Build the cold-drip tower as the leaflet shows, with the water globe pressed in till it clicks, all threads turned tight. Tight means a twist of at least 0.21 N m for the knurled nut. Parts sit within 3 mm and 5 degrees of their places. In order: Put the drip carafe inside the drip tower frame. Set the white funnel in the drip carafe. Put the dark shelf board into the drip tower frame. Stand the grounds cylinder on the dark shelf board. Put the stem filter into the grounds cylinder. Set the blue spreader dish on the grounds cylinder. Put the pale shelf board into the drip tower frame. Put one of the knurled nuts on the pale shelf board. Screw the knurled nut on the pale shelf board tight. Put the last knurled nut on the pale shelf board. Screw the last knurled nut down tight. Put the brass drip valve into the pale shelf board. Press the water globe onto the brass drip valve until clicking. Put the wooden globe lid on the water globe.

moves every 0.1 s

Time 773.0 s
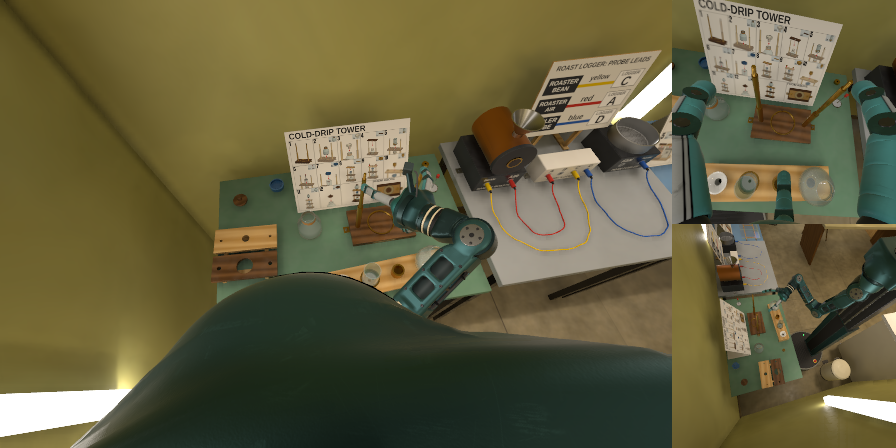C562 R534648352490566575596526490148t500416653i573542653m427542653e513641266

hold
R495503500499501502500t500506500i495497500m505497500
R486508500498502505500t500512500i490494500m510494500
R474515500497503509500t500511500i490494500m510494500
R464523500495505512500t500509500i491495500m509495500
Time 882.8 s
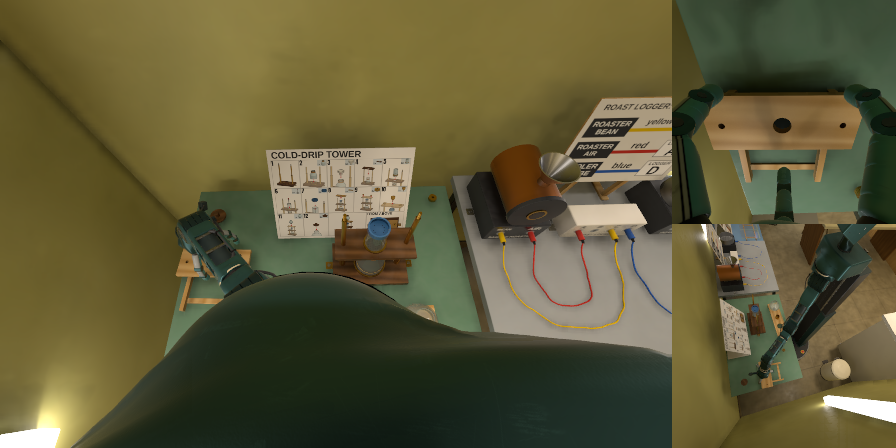C562 R403705339500600500585500448137t500423653i566538653m434538653e461630283

R500502500
hold
hold
R500508500
R499516500
R498517500
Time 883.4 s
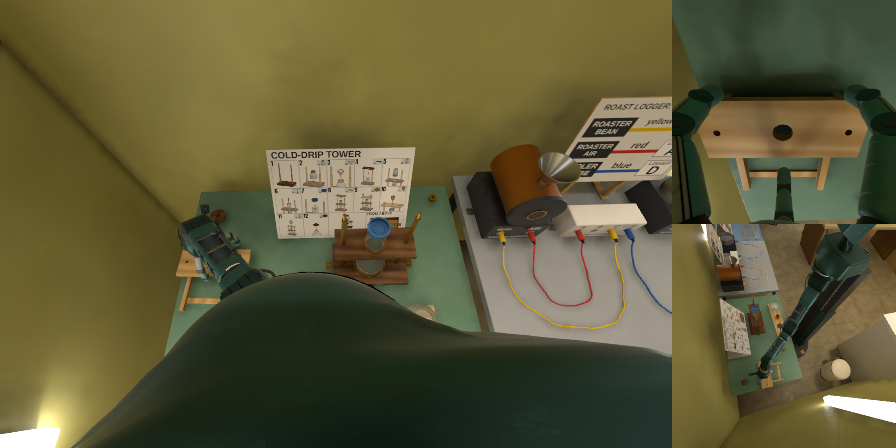C562 R402710339500600500585500448137t500423653i566538653m434538653e460629284

R499514500
R500508500
hold
hold
R501501500t500503500i499499500m502499500
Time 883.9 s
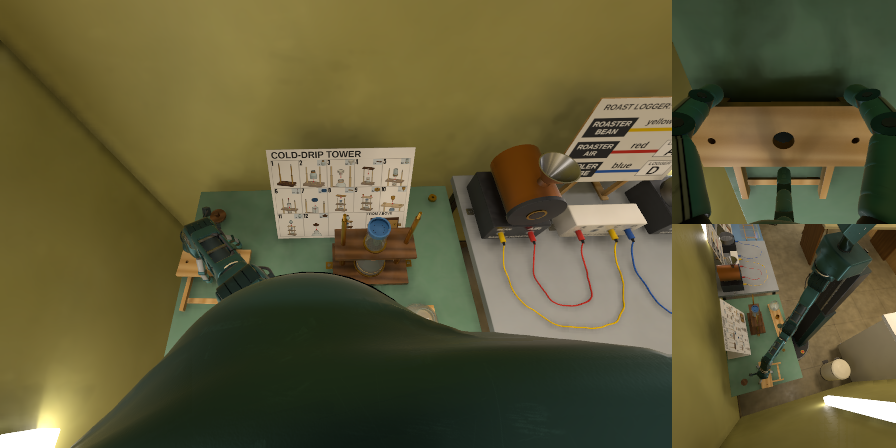C562 R402713339500600500585500448137t500423653i566538653m434538653e459628286

Rt500508500i494496500m507496500
R500501500t500512500i491495500m510494500
R500501500i491495500m510494500
Rt500507500i491495500m498501500
Rt500494500i495497500m501499500
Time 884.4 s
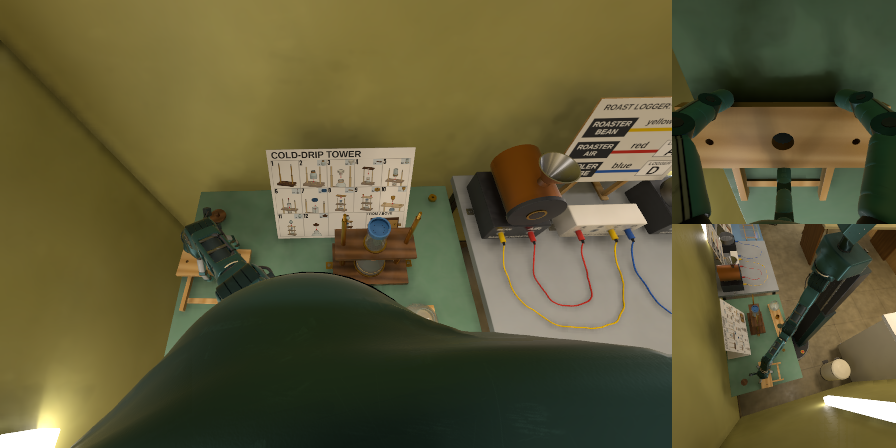C562 R402713339500600500585500448119t500434653i557533653m438536652e459628286

Rt500499501i494497501m511494501
Rt500506501i487492501m520489501
Rt500515501i480489500m525486500
Rm524486501
R500499500
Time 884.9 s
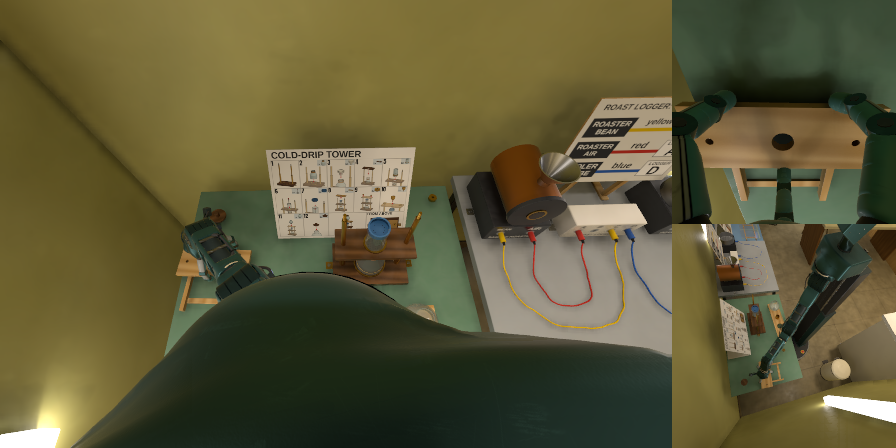C562 R402713339500600500585500448113t500436654i552530653m439535652e459628286

R500490500
R502481502
R513481511500504500500
R523485521500507500500
R523492521500507500500
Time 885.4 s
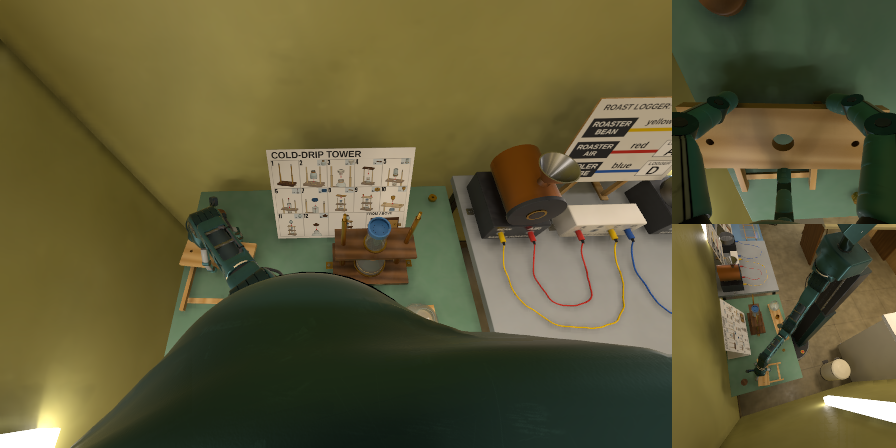C562 R409705345500600501582500442111t500438654i550529653m438536652e463630285

R517497516500505500500
R509500508
R503499503500501500500
hold
hold
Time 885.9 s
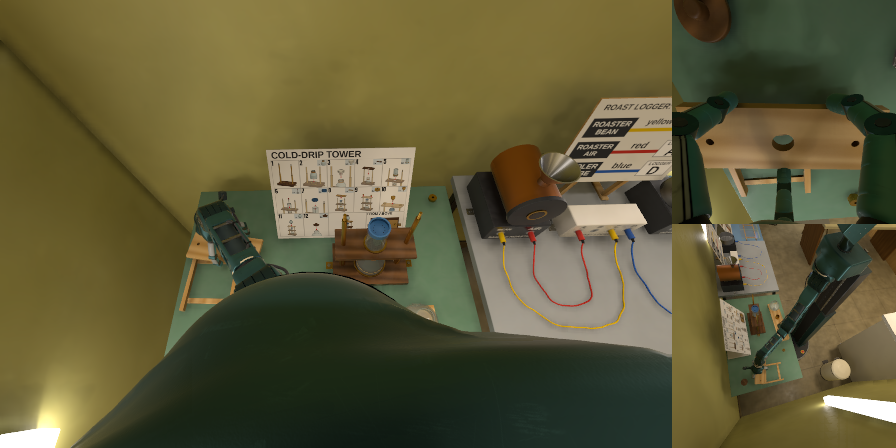C562 R412705348500600501579500439111t500438654i550529653m438536652e465630286

B499500500
B492500498
B480500494
B466500490
B454501487
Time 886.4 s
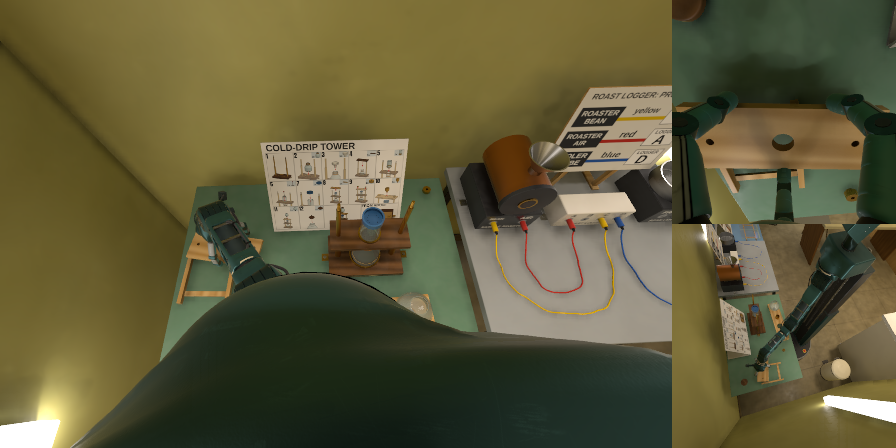C562 R413706347500600500579500439111t500438654i550529653m438536652e465630287

B446501485
B441501485
B441501485
B443501485
B451501487
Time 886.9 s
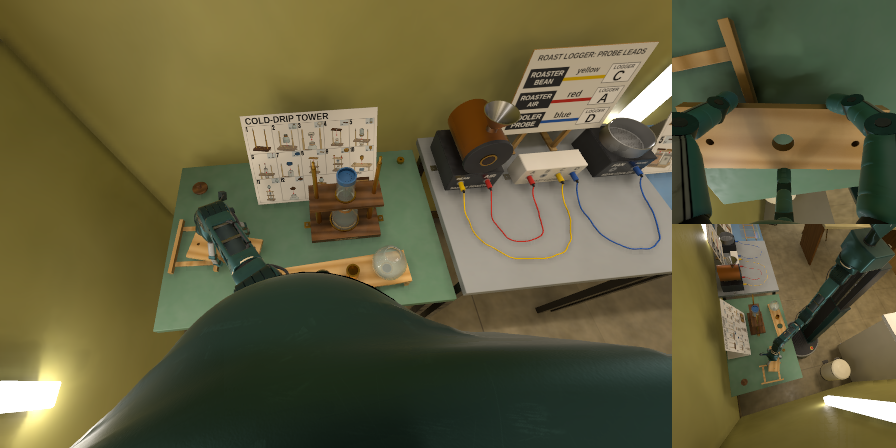C562 R412705348500600501580501439111t500438654i550529653m438536652e464630289

B461500489
B474500493
B487500496
hold
hold
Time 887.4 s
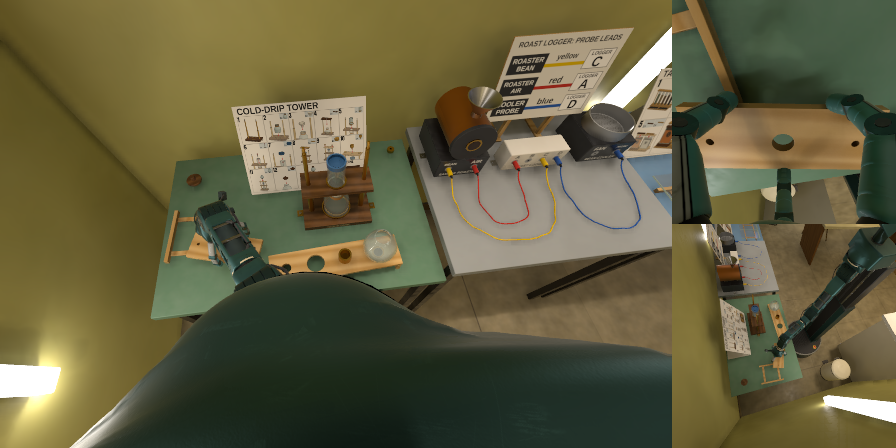C562 R412705348500600501580501439111t500438654i550529653m438536652e465631286

hold
hold
hold
R501488499
R500477501
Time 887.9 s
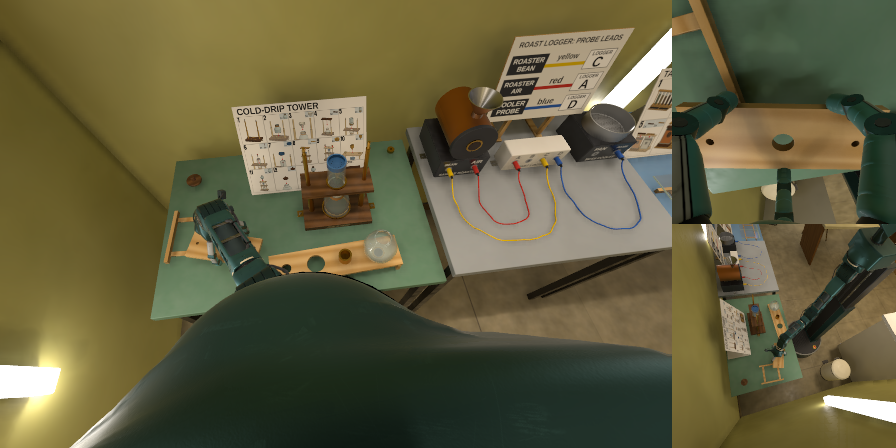C562 R412702348500600501580501439111t500438654i550529653m438536652e466631286

R501464502
R502454501
R503447501
R505445502
R507446504
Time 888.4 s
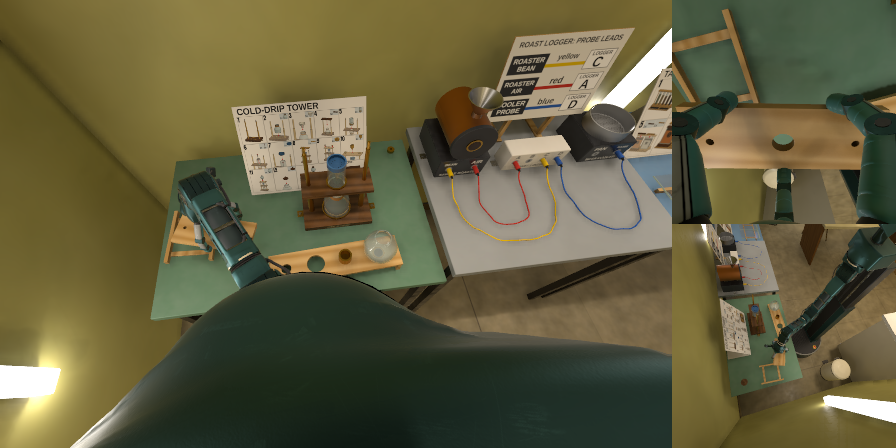C562 R414676349500600501580501439111t500438654i550529653m439536652e467632285

R508446506
R511447508
R514447509
R518449511
R522452514
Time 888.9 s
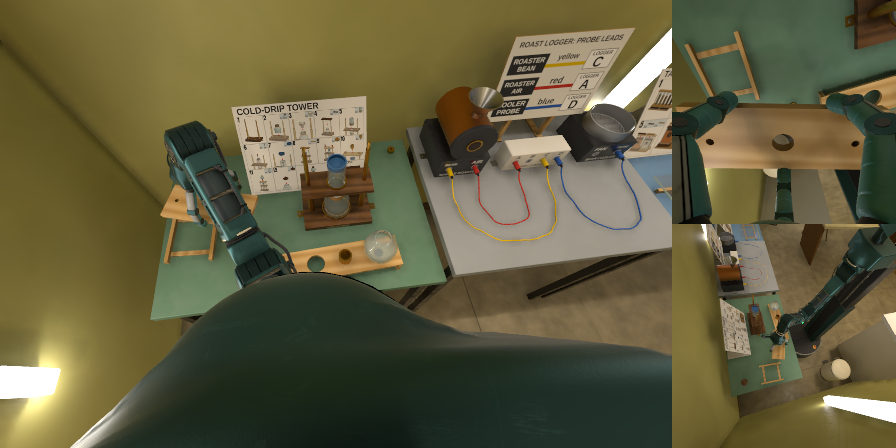C562 R422648353500600501579501439111t500438654i550529653m439536652e466626293

R529457518499501500500
R534464522
R539472524
R542478525
R545483526500499499500
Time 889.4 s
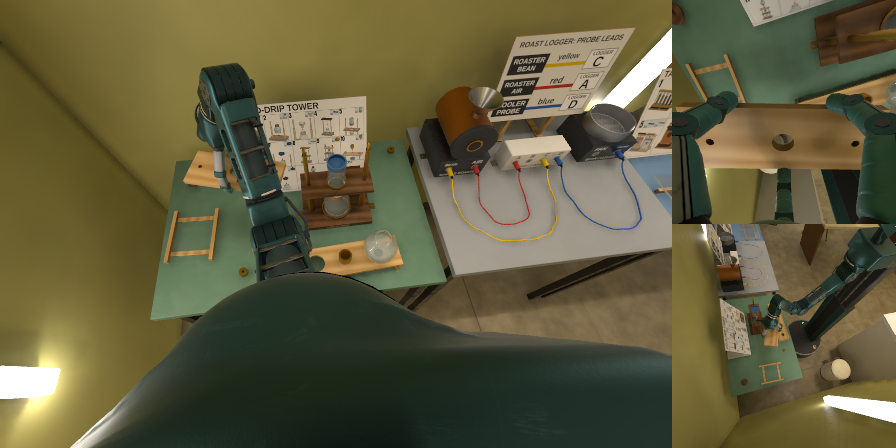C562 R442632366499600500579501439111t500438654i550529653m439536652e472618307

R546486525
R547489524500498500500
R548491524500497500500
R549494523500495500500
R549496521500494500500
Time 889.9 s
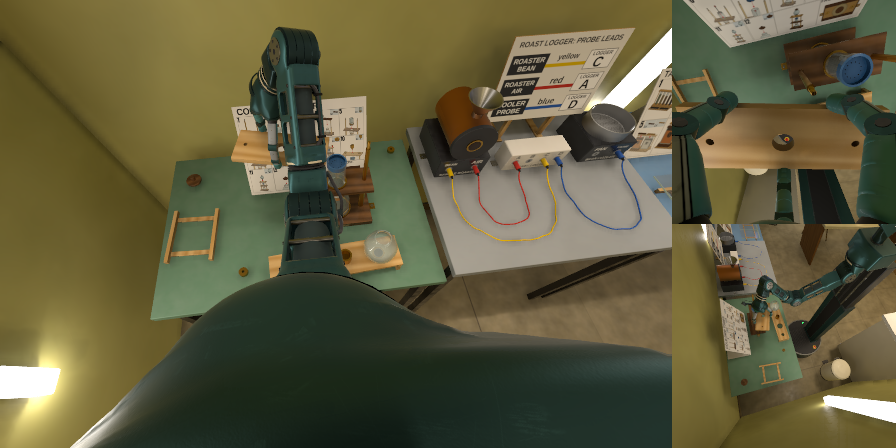C562 R468627379500600500583500444111t500438654i550529653m439536652e486611316

R550500520500493500500
R550503519500492500500
R548507518501492500500
R544509516501492500500
R532512511500492500500
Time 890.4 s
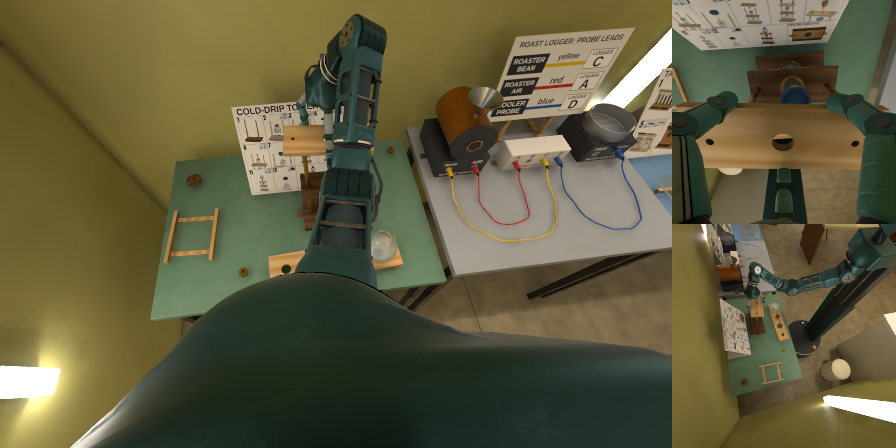C562 R494631389499600500590501457111t500438654i550529653m439536652e502603322

R518512507500494499500
R507508503500497499500
hold
hold
hold
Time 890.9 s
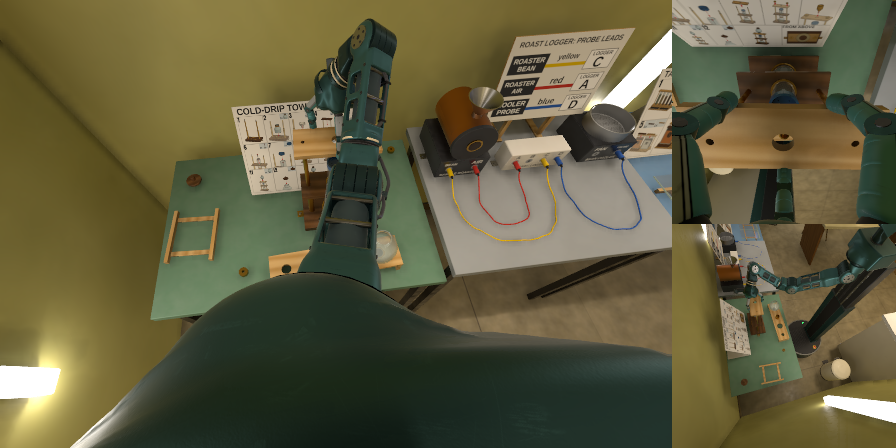C562 R497634390500600500592500461111t500438654i550529653m439536652e505601322

R500501500500498500500
R500503500499497500500
R499504500
R499505500
R500507500
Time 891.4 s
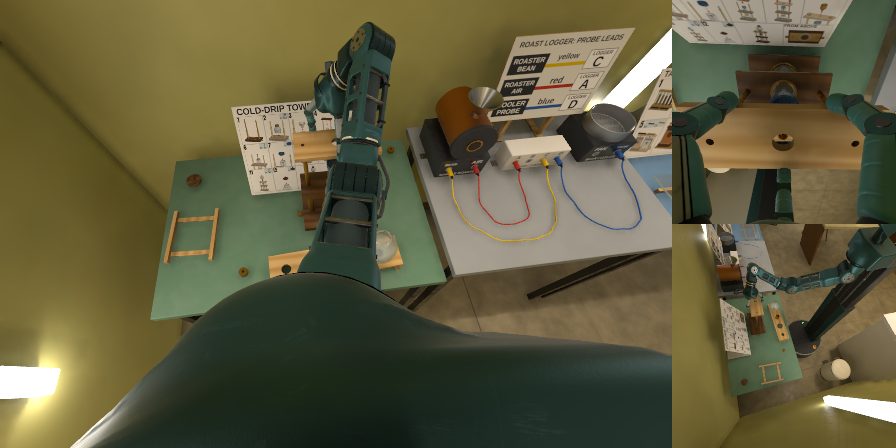C562 R497635390500600499593500464111t500438654i550529653m439536652e504601322

R500506499
R500504499
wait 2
R500503500
R500501500
R500500501
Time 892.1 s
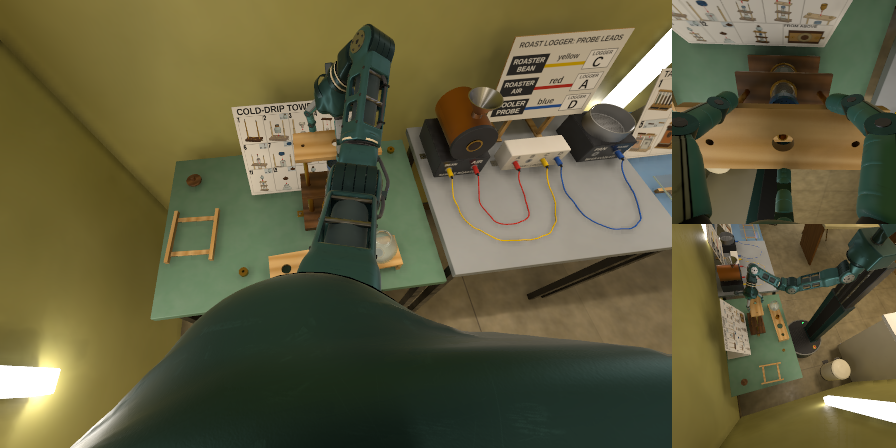C562 R497636390500600500593500464111t500438654i550529653m438536652e504601323

R500499501
R500500501
R500501501
R500502499
hold
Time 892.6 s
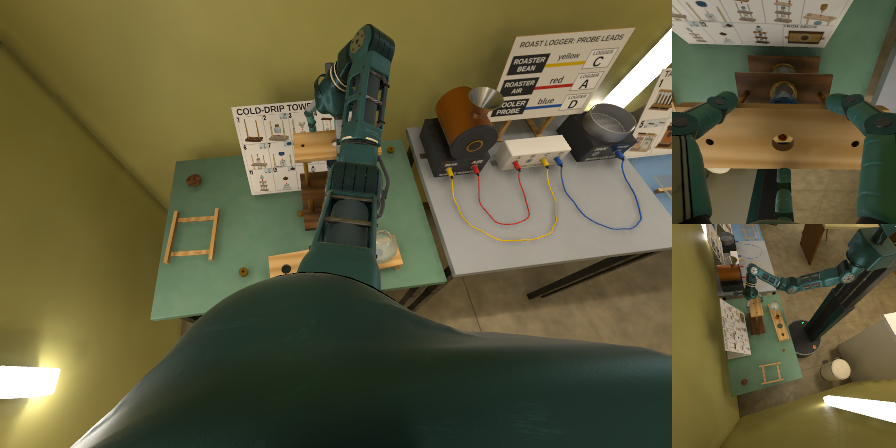C562 R497637390500600500593500464111t500438654i550529653m438536652e504601322

hold
R501500499
R501501499
R501501500
R500501500
R499500500
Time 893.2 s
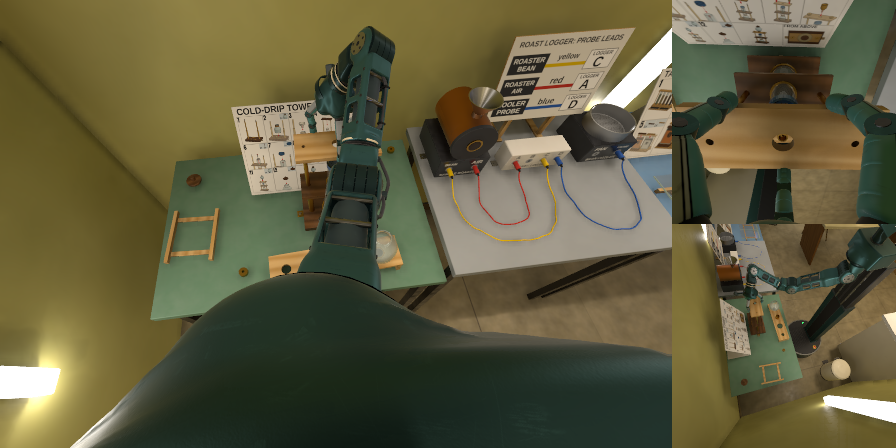C562 R497637390500600499593500464111t500438654i550529653m438536652e504601322

R499500499
hold
hold
R500502499500499500500
R500504499
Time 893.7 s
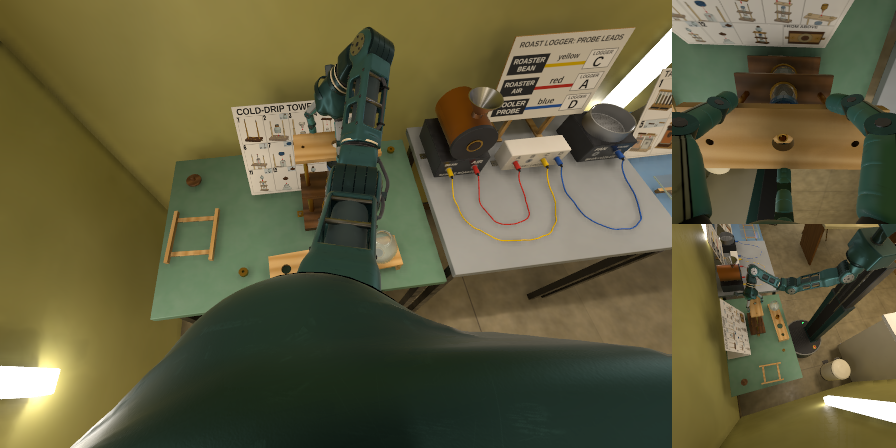C562 R497638390500600500593500464111t500438654i550529653m438536652e504601322

R501506499
R501508499
R500508499
R500507499
R500504499
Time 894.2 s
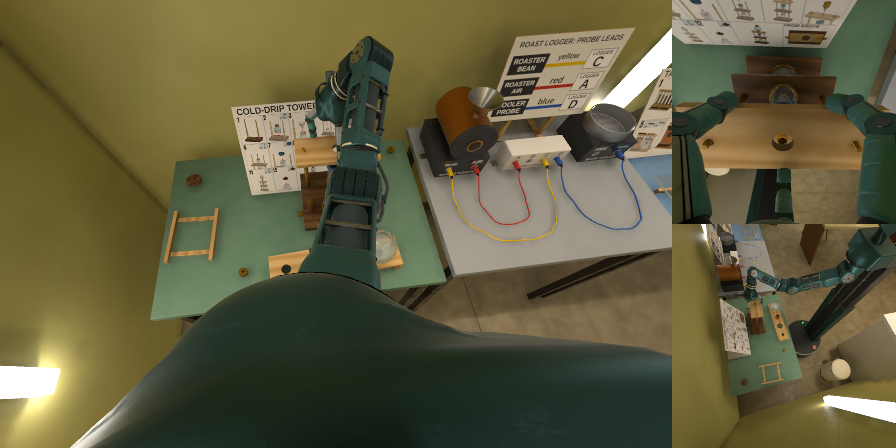C562 R497642390500600500593500464111t500438654i550529653m438536652e504603321

R500501499
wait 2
R500500499500500500500t500505500i489494500m523487501
Rt500496501i501500502m511494503
R500499500500500500500t500489499i514508500m498501501
R500498500t500487499i518510499m493504500
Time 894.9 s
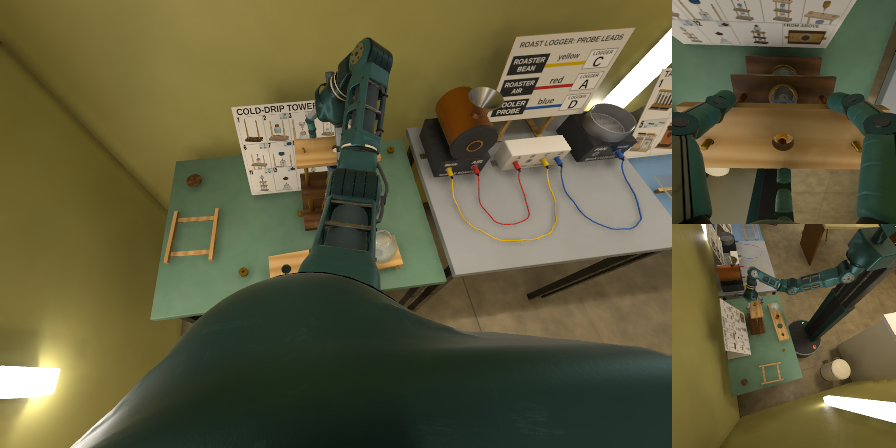C562 R497642390500600500593500464117t500433654i554531655m438536653e504603321

R500494500500501500500t500485498i518510497m492504500
R500489500t500491499i509505498m494503499
R500487500t500496499i502501499m498501499
R500488500500501500500t500501500m501500500
R500493500t500501500
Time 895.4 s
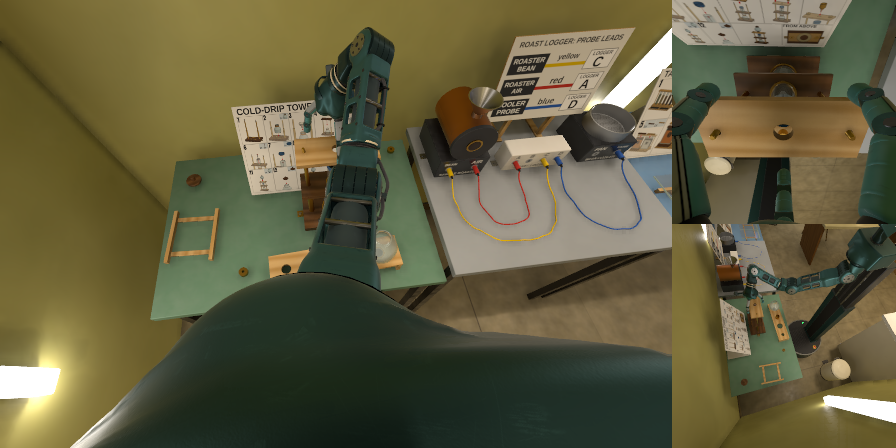C562 R497637390500600500593500462142t500420652i569540652m431540652e504601322

hold
hold
hold
R503491500500501500500t500506500i495497500m505497500
R508484500500502500500t500511500i490494500m510494500
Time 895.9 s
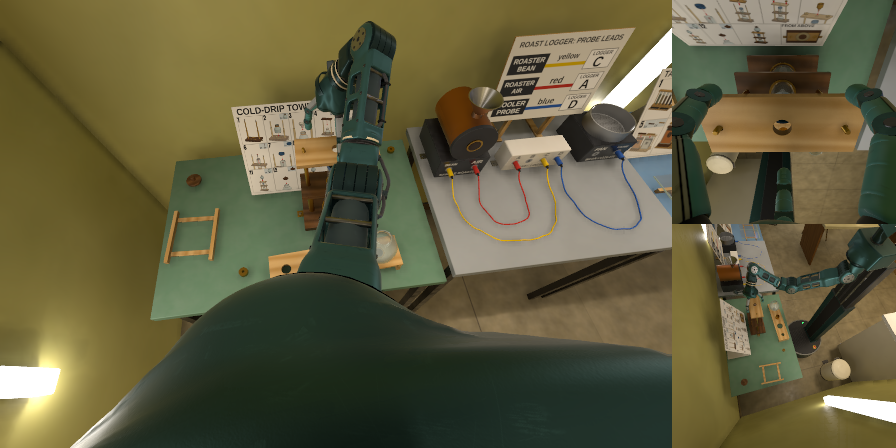C562 R498634390500600500592500461135t500424652i565538652m434538653e505601323

R522487499501504500500t500511500i489494500m510494500
R534494497500506500500t500508500i490494500m510494500
R532498497500506501500t500505500i489494500m510494500
R522499498500505501500t500505500i489494500m510494500
R511500499t500506500i489494500m510494500
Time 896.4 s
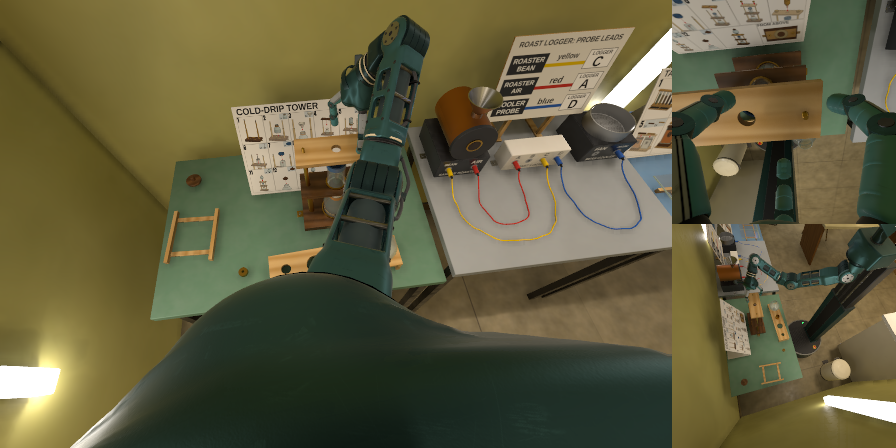C562 R510631389499600500588501453105t500436653i550529652m449530653e512599322

Rt500507500i489494500m510494500
R499500500500500499500t500508500i489494500m510494500
Rt500509500i490494500m510494500
Rt500509500i490494500m510494500 B501500499
Rt500509500i490494500m511494500 B508500493
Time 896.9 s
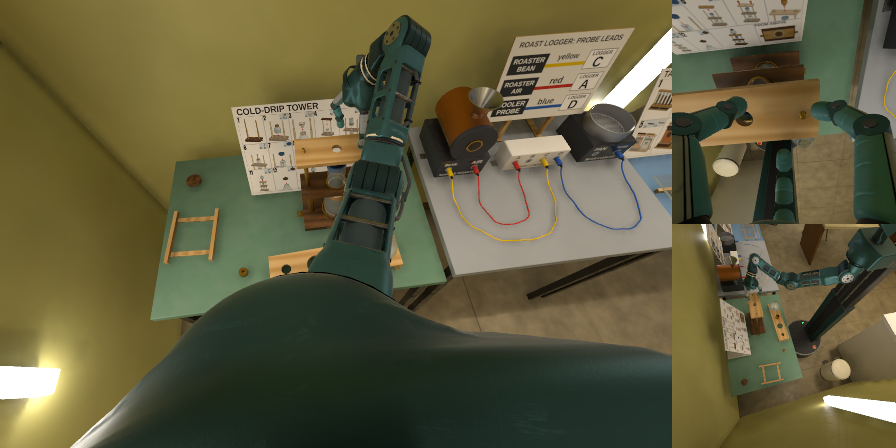C562 R512631389500600500588500453074t500448652i535520652m463521653e512599322

Rt500512500i491495500m511494500 B520500481
Rt500512500i496497500m505497500 B534499467
R500503505t500512500i497498500m504498500 B546498455
Rt500508500i499500500m501499500 B554497448
R501503504t500503499i493496498m507496498 B559497445
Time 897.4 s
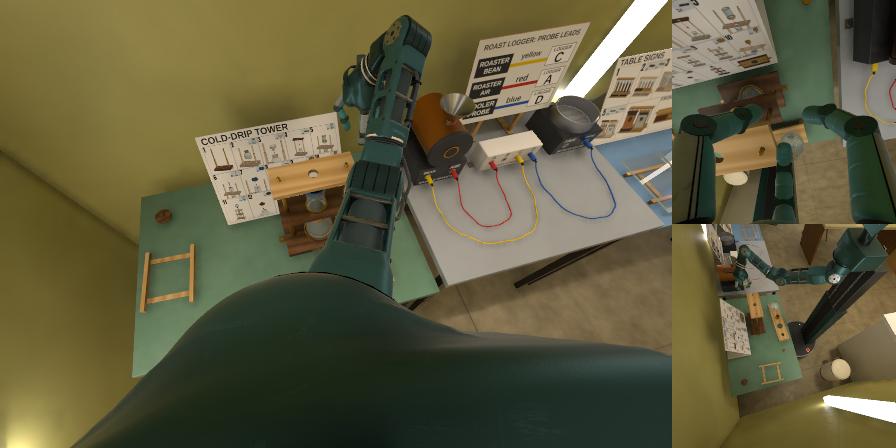C562 R512631389500600500588500453048t500465653i527516652m473516653e512599319

Rt500502500i499499500m501499500 B560497444
R502499499t500502500i499499500m502499500 B556497447
Rt500508498i494496497m507496497 B549498452
R500499498t500501500i502501500m499501500 B539498463
Rt500501501 B527499475
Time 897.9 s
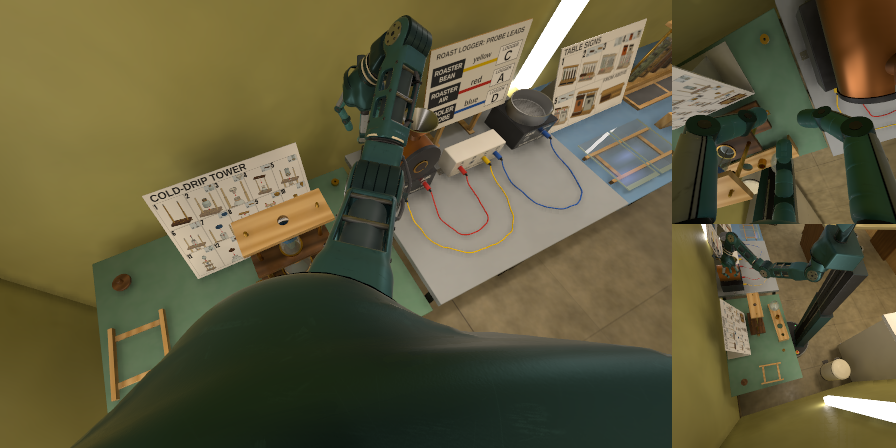C562 R512632389500600500588500453038t500470652i523513651m478513651e512599319

Rt500499501i505503502 B513500489
R499497496i502501501
hold
hold
hold
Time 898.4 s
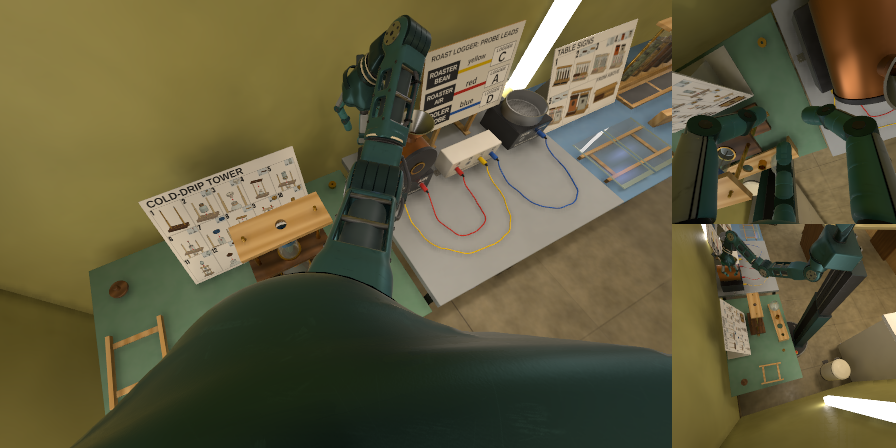C562 R512631390500600500588500453044t500470652i526515652m474515652e512599323

hold
hold
hold
hold
hold
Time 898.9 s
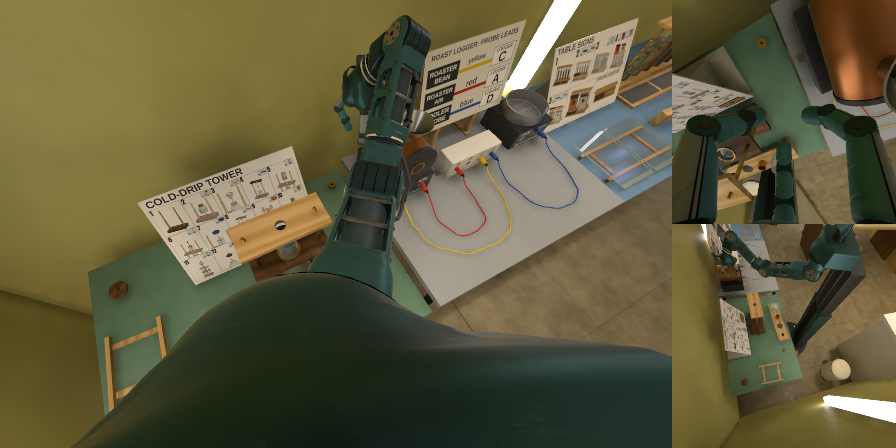C562 R512631389500600500588500453044t500470652i526515652m474515652e512599322

hold
R500503501
R500509501e500508500
R500515500e500516500
R500520499e500521500
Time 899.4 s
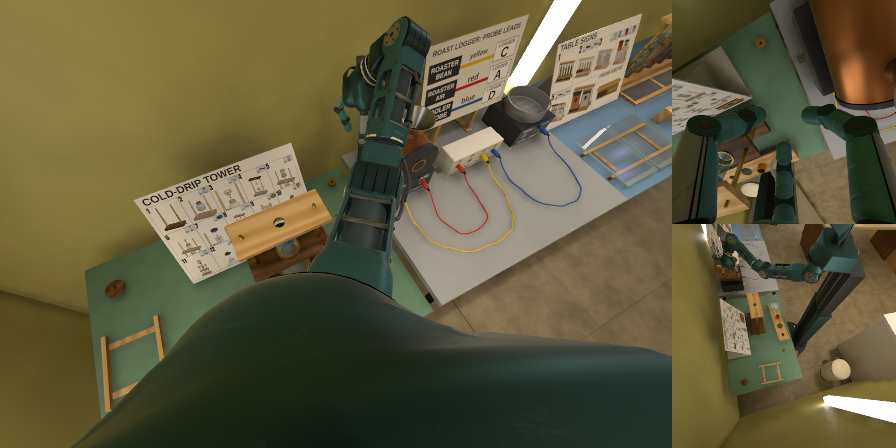C562 R512632389500600500588500453044t500470652i526515652m474515652e512598322

R500523500e500522499
R500526500e500523499
R500523500e500522499
R500521500e500521500
R500521500e500521500
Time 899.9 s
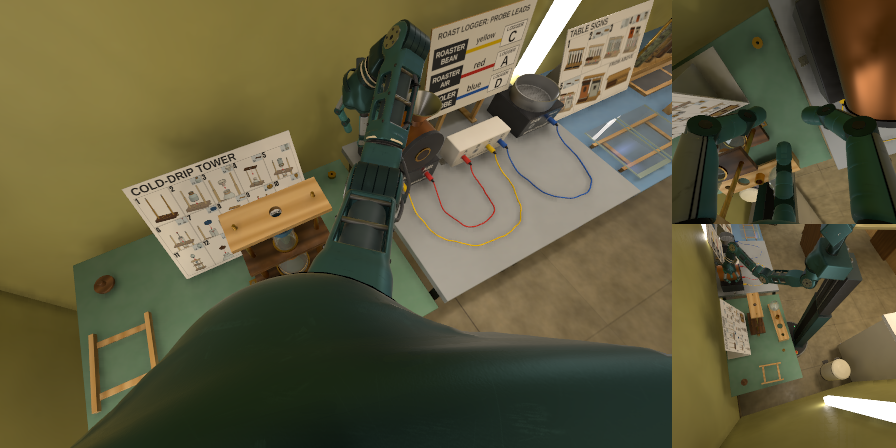C562 R512633389500600500588500453044t500470652i526515652m474515652e512599322

R500521499e500521500
R500519500e500520500
R500519500e500520500
R499520500e500520500
R499520500e500520500
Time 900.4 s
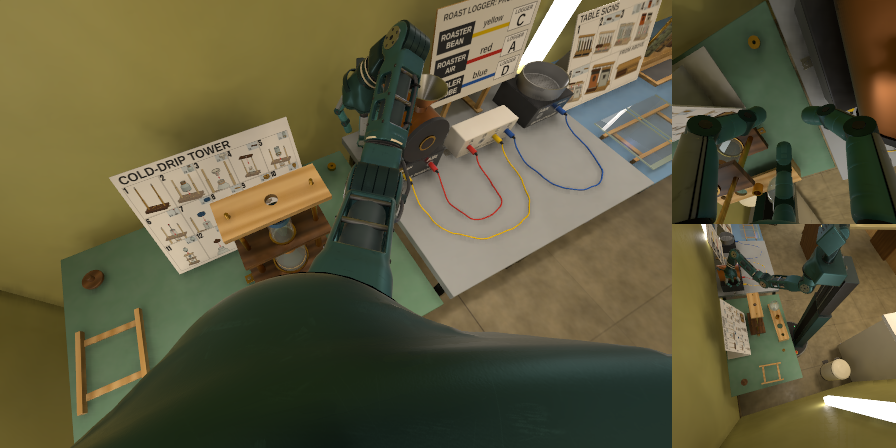C562 R512633389500600500588500453044t500470652i526515652m474515652e512600321

R500520500e500520500
R500519500e500520500
R500517500e500519501
R500511500e500515501
R500505500e500508501
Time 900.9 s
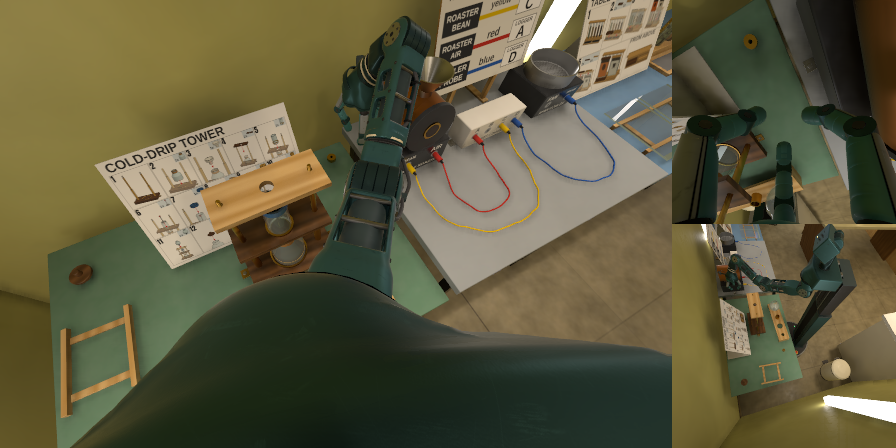C562 R512631389500600500588500453044t500470652i526515652m474515652e512599322

hold
hold
hold
hold
R499497500502502500500
R498496501504504500500
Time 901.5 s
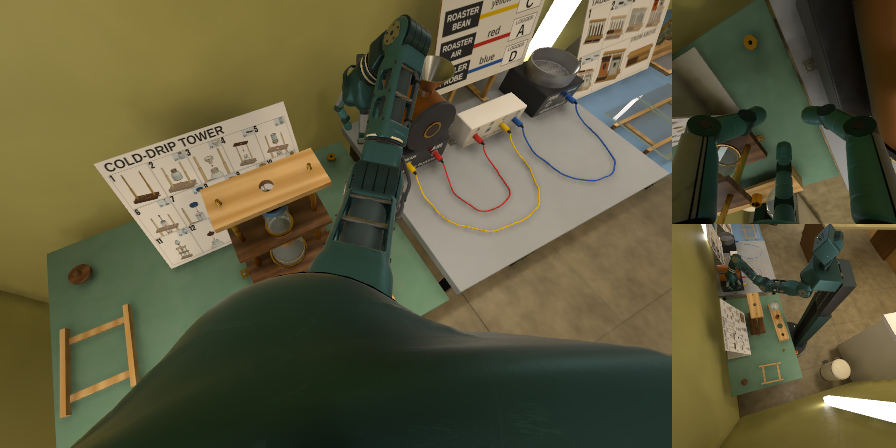C562 R511631389500600501587501451044t500470652i526515652m474515652e512600322

R497503502508507501500
R496513503510510502500
R495521503511512504500
R494524505511512506500
R493526507510511508500
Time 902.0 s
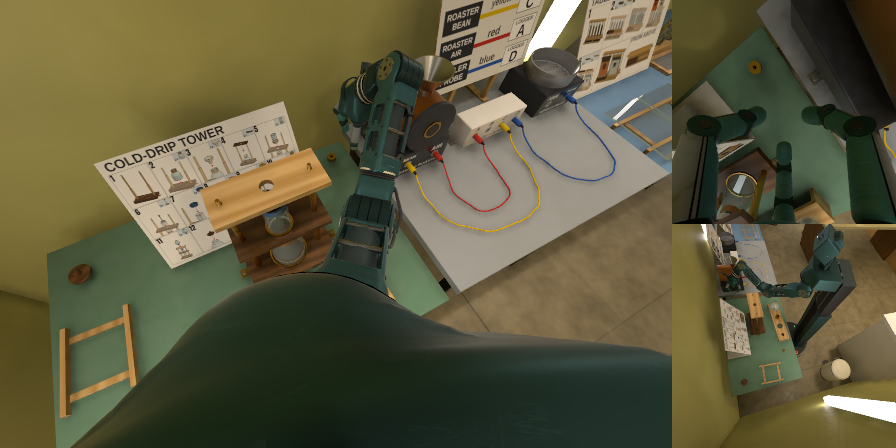C562 R509638392496598519577515437044t500470652i526515652m474515652e510613313

R491527510510511510500
R488528514509511510500
R485529518508510510500
R481530523508510511500
R479531526508511511500
